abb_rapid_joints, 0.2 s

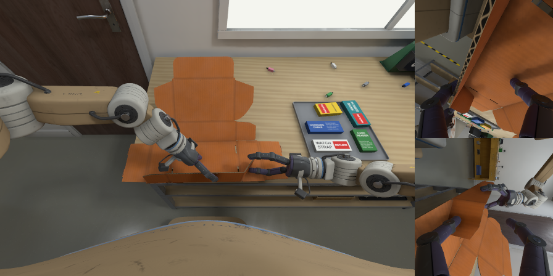R joints 53 58 -114 100 17 34 44, 301 -139 899, 16 97 -20, 0 20 98, 85, tips 0 -52 146, 0 50 147. L joints 72 19 -99 100 -49 -8 17, 307 1 858, -7 -51 -86, 81 47 -35, 92, tips 0 57 145, 0 -51 146. Torso joints 545. Base. Head 0 58. Camera 85 -3 1400, 52 0 -85, 0 -100 0
T_ROB_R: MoveAbsJ [53.5,58.0,-114.4,100.1,16.7,34.0,43.7], vmax, fine, tool0;
T_ROB_R: g_MoveTo 84.9;
T_ROB_R: Set_thumb [0.0,-51.6,145.9];
T_ROB_R: Set_index [0.0,49.9,146.6];
T_ROB_L: MoveAbsJ [72.2,19.3,-98.6,100.3,-48.8,-8.2,17.2], vmax, fine, tool0;
T_ROB_L: g_MoveTo 91.8;
T_ROB_L: Set_thumb [0.0,57.2,145.3];
T_ROB_L: Set_index [0.0,-51.2,146.4];
Set_torso [545.4];
Set_base [0.0,0.0,0.0];
Set_head [0.0,58.4];

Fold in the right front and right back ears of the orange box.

T_ROB_R: MoveAbsJ [57.7,51.3,-115.7,96.5,14.7,33.8,47.0], vmax, fine, tool0;
T_ROB_R: g_MoveTo 84.6;
T_ROB_R: Set_thumb [0.0,-51.1,146.0];
T_ROB_R: Set_index [0.0,50.1,147.0];
T_ROB_L: MoveAbsJ [70.1,19.6,-99.0,97.9,-48.0,-5.2,16.5], vmax, fine, tool0;
T_ROB_L: g_MoveTo 89.2;
T_ROB_L: Set_thumb [0.0,55.5,145.6];
T_ROB_L: Set_index [0.0,-50.0,146.4];
Set_base [0.0,0.2,0.0];
